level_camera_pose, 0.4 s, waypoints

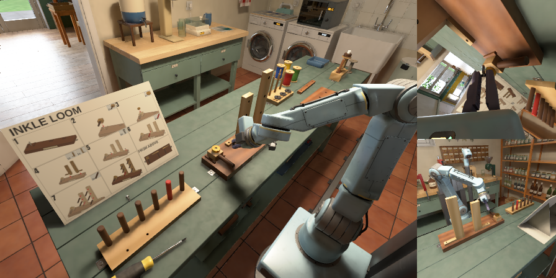R 121 494 556, -43 78 46, 9 54 -84, 9. Camera 601, 3 65 76, 100 -5 0
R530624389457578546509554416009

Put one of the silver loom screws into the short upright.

R530624399456578546468534412000
